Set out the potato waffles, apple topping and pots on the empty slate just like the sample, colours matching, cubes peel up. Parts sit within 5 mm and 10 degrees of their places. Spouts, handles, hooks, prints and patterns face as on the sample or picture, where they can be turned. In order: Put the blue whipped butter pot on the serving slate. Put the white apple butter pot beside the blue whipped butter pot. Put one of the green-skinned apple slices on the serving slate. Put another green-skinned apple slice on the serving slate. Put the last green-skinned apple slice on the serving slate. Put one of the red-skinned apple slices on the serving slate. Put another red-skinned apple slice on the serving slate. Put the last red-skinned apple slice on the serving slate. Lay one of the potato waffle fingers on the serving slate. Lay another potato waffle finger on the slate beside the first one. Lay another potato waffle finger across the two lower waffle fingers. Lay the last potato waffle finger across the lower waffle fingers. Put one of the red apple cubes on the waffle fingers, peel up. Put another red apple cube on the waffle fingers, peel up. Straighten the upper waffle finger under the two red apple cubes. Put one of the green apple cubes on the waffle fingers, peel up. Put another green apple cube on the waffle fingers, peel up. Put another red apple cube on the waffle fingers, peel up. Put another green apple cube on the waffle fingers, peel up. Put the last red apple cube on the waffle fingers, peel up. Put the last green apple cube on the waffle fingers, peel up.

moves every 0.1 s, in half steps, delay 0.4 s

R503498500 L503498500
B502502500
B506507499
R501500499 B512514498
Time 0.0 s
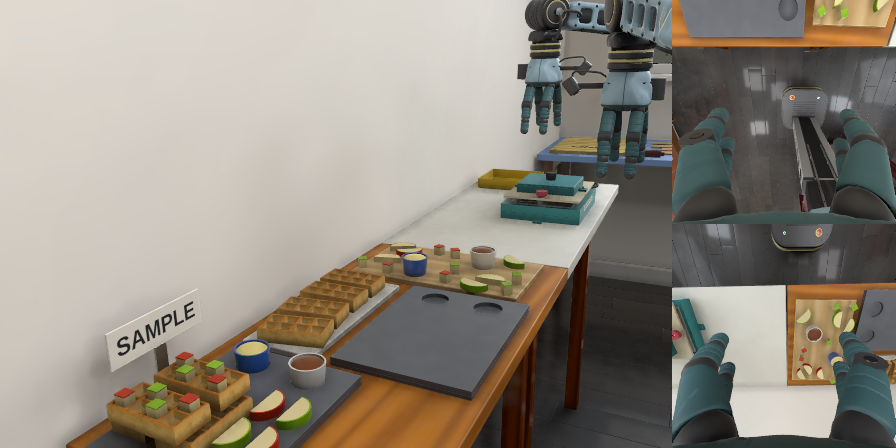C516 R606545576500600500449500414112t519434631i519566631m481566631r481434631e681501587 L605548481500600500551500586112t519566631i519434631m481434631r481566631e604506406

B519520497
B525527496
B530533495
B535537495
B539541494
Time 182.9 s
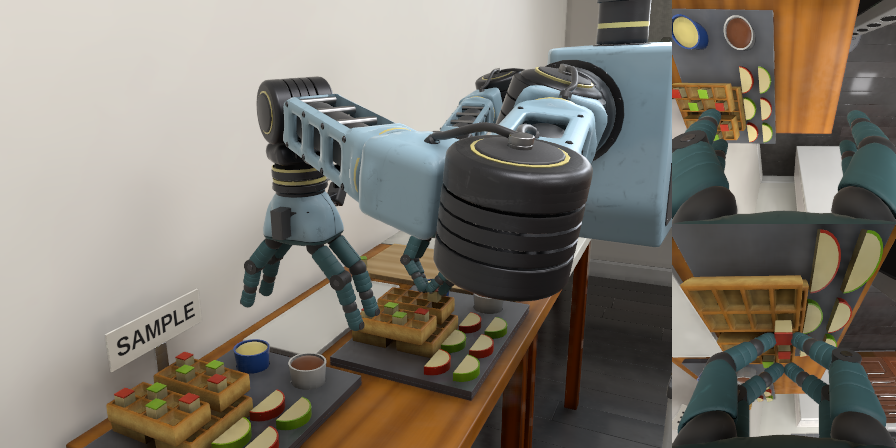C516 R533596482481593468586500450014t519485630i519515631m481508628r481492628e582529564 L488573414500600500587500450112t519573627i519428627m481428627r481573628e527530350

R503512500
R503508500
hold
hold
hold
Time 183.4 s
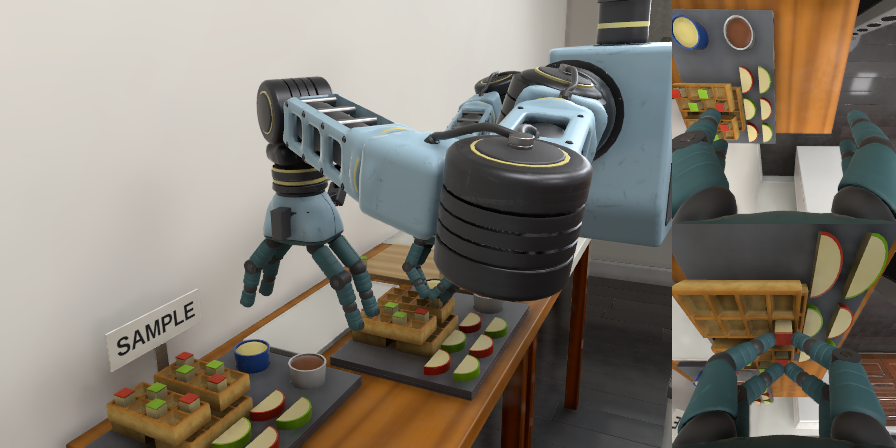C516 R534600481481593468587500451014t519485630i519515631m481508628r481492628e581530564 L488573414500600500587500450112t519573627i519428627m481428627r481573628e527530350

Rt500503499i500494498
Rt500501500i500498499
Rt500499500i500501500m500501500r500499500
Rt500497500i500503500m500504500r500496500
Rt500495500i500504500m500505500r500495500
hold
Rt500499500i500503500m500507501r500493501
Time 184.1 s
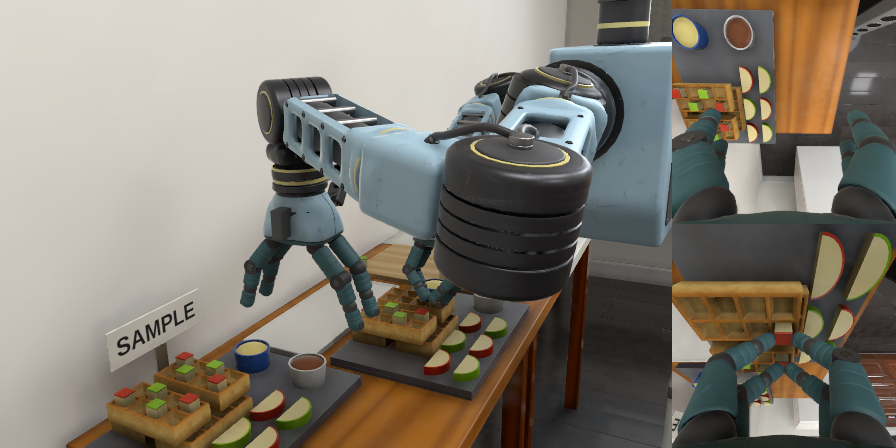C516 R534600481481593468587501451014t519484630i519515631m481508628r481492628e581531564 L488573414500600500587500450112t519573627i519428627m481428627r481573628e527530350

Rt500500501i500502500m500508502r500493502
Ri500502500m500507502r500493502
R501494501t500499500m500505502r500495502
R503486503t500499500
R505466512500498500500r500498501
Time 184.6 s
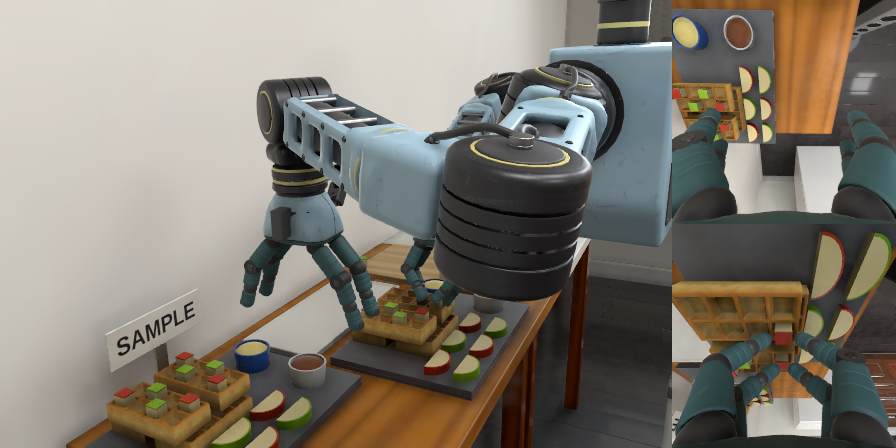C516 R534600481481593468587501451023t519480630i519519631m481513629r481487629e581531564 L488573414500600500587500450112t519573627i519428627m481428627r481573628e527530350

R511448523500494500500m500501500
R519440553500488500500m500501500
R530444579500484500500
R538460602499478499500
R540478613499476499500e607486545
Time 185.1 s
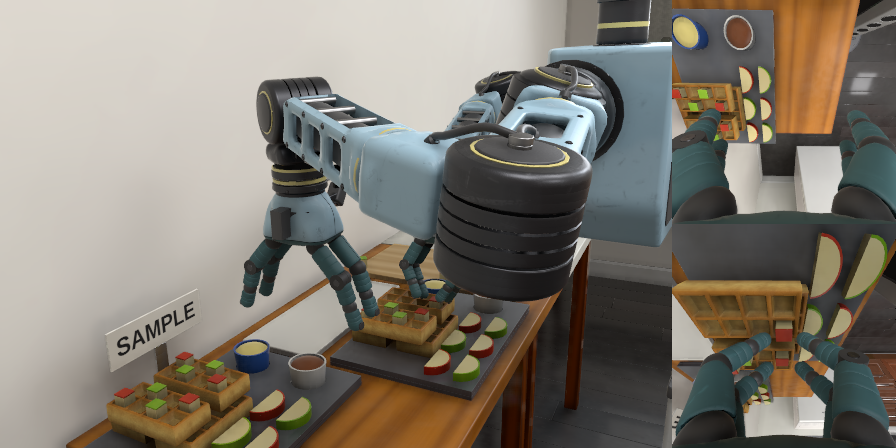C516 R534598482481593468587500451026t519479631i519521631m481520631r481480631e582530564 L488573414500600500587500450112t519573627i519428627m481428627r481573628e527530350

R541498617499474499500e608492536
R541510620500474500500
R541520620500474500500
R543526619500474500500
R541532617501474499500
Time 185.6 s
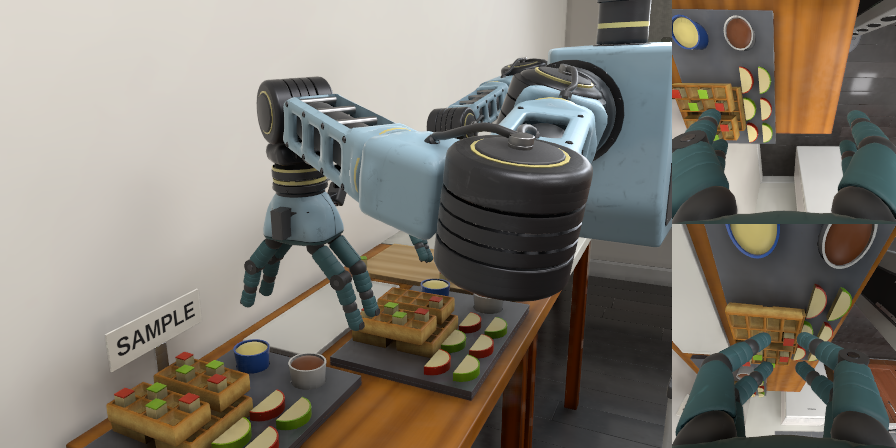C516 R540588499486593466592500462026t519479631i519521631m481521631r481479631e599524573 L488573414500600500587500450112t519573627i519428627m481428627r481573628e527530350

R543536616501474499500
R540540613501476499500
R539542609501476499500
R536542597501480499500
R531540583501482499500
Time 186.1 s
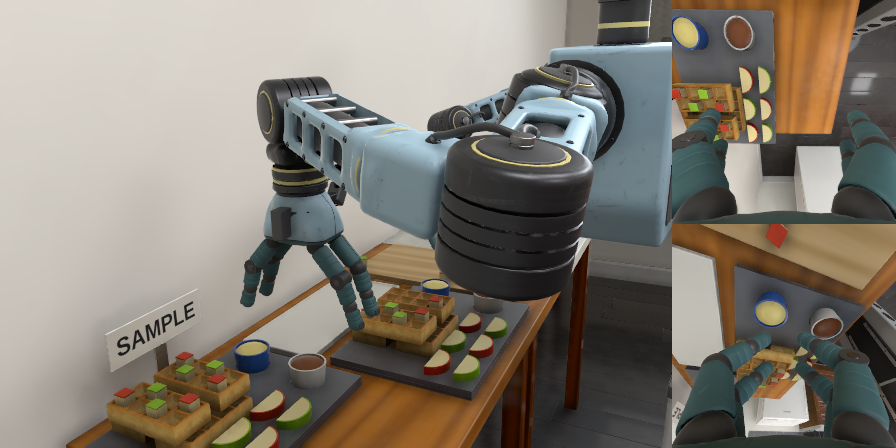C516 R548592524492592463598500480026t519479631i519521631m481521631r481479631e619526578 L488573414500600500587500450112t519573627i519428627m481428627r481573628e527530350

R523536563503486500500
R517530544503490500500
R510520526
R505512512500498500500
hold
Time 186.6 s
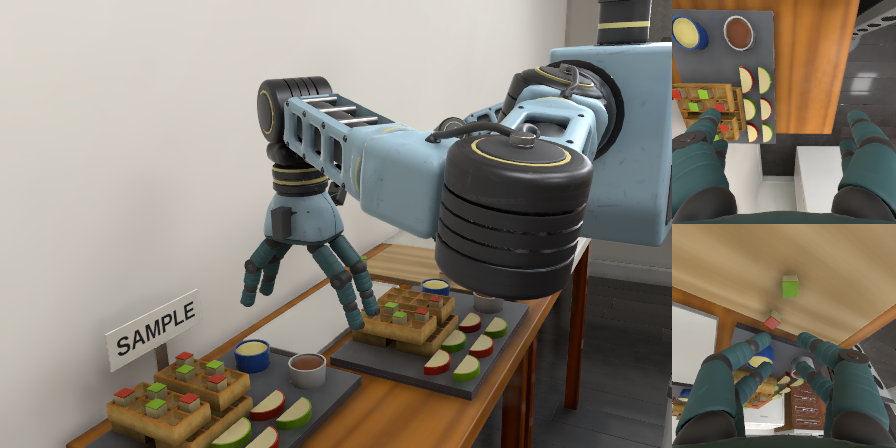C516 R555600546499592462600500496026t519479631i519521631m481521631r481479631e629528577 L488573414500600500587500450112t519573627i519428627m481428627r481573628e527530350

hold
hold
hold
hold
hold
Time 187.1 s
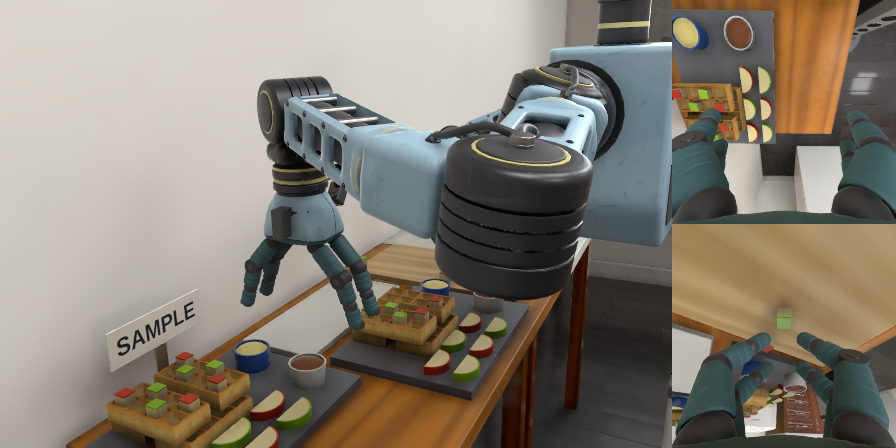C516 R557605552501593462600500501026t519479631i519521631m481521631r481479631e629529577 L488573414500600500587500450112t519573627i519428627m481428627r481573628e527530350

R503498497
hold
hold
R501500499
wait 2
R500508500t500501500i500499500
R500518500501502501500
R503528500
R503530500e490500501
R503526500e490500501
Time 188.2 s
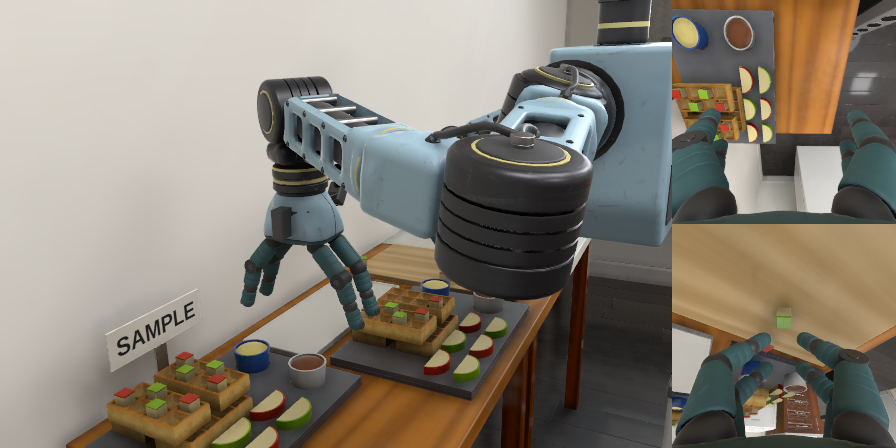C516 R557605552501593462600500501026t519479631i519521631m481521631r481479631e629529577 L488573414500600500587500450112t519573627i519428627m481428627r481573628e527530350

R500520500e490500501
R501512499e494504500
hold
hold
hold
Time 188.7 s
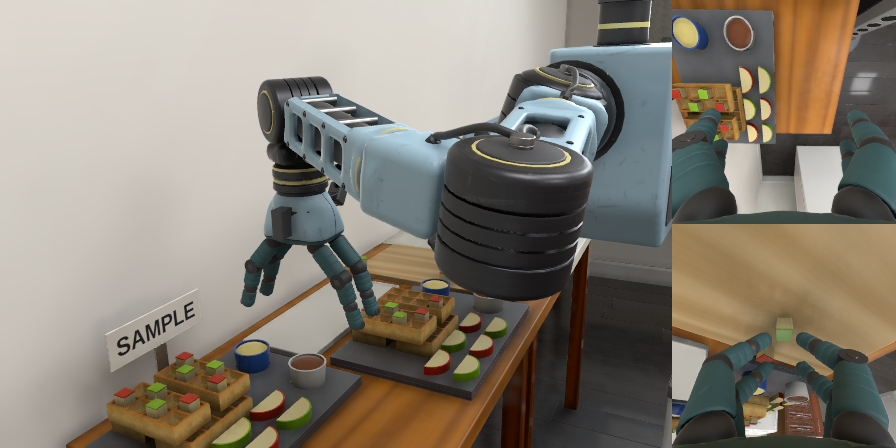C516 R557611552500593462600500500024t519480631i519520631m481521631r481479631e628530577 L488573414500600500587500450112t519573627i519428627m481428627r481573628e527530350

Rt500505500i500495500m500495500r500505500
hold
Rt500505500i500495500m500495500r500506500
Rt500502499i500498499m500498499r500503499
Rt500504499i500493498m500494498r500507498
Rt500505498i500492497m500493497r500507497
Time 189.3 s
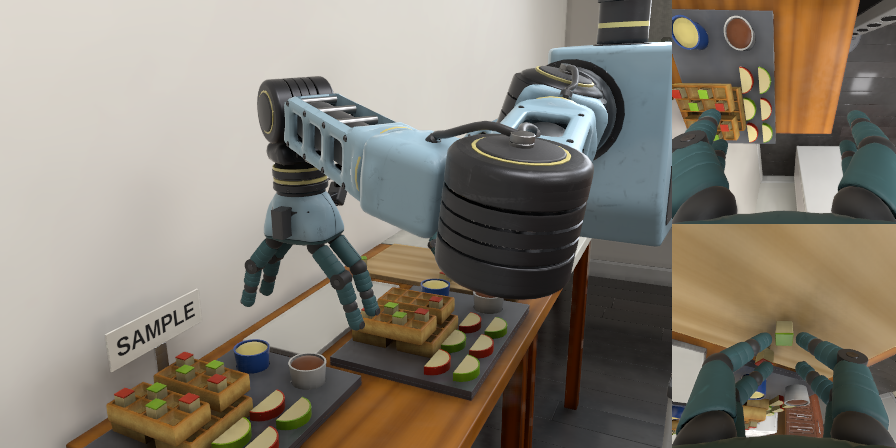C516 R557612552500593463600500500022t519481631i519519631m481520631r481480631e627530577 L488573414500600500587500450112t519573627i519428627m481428627r481573628e527530350

Rt500505498i500491497
R501494499t500506498m500496499r500504498
R500486497
R493464487500504500500
R485446470500506500500r500501500
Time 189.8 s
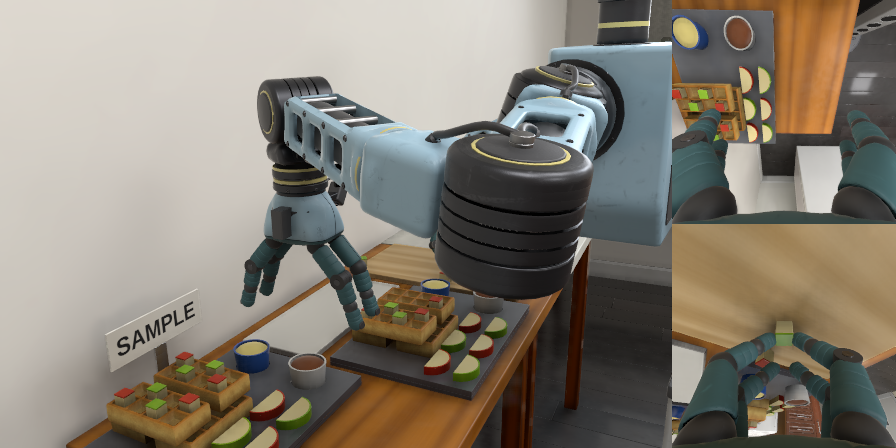C516 R557612552500593463600500500014t519485631i519515631m481513629r481489630e627530577 L488573414500600500587500450112t519573627i519428627m481428627r481573628e527530350

R471436442500514500500
R456436418500520500500
R447444399500524500500
R440456389499526499500
R438468383500526500500e418492497
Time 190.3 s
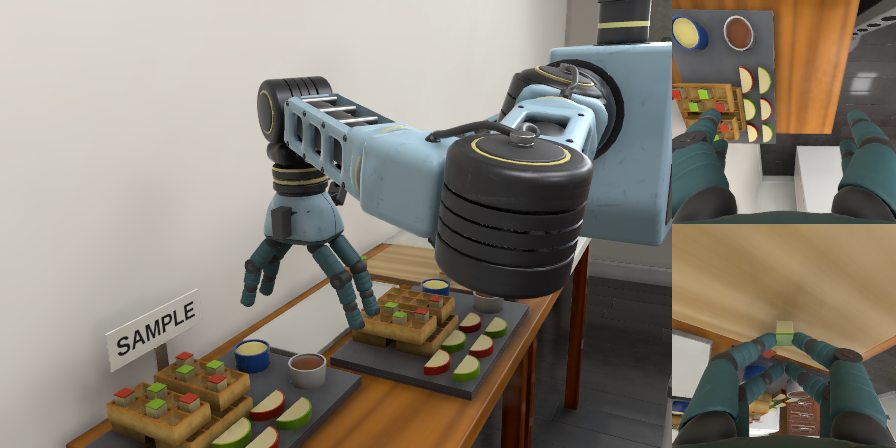C516 R556607550499593463600500498013t519486631i519515631m481509628r481492628e628529577 L488573414500600500587500450112t519573627i519428627m481428627r481573628e527530350

R438476380499528501500e410492491
R438482380499528501500e400490484
R438488380499530501500
R438494380499528501500
R439498385499528501500
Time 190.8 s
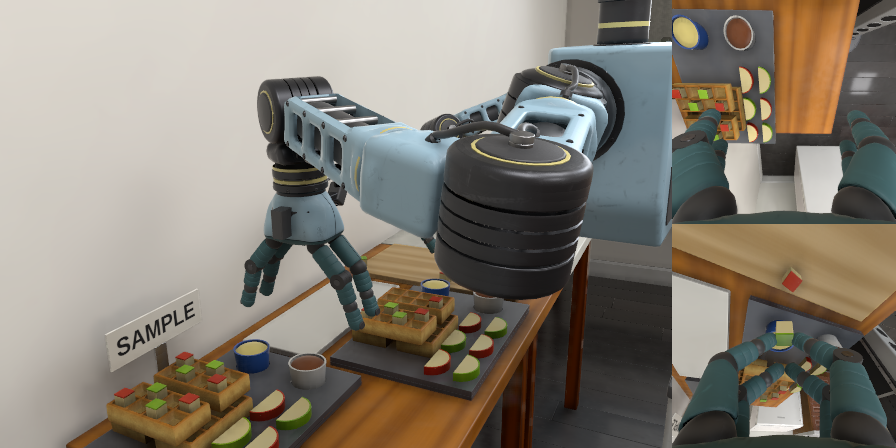C516 R544596529494593464598500482013t519486631i519515631m481509628r481493628e617527577 L488573414500600500587500450112t519573627i519428627m481428627r481573628e527530350

R446502395499526501500
R454506409499522501500
R464510429499518501500
R473512451499512501500
R485512473499508501500
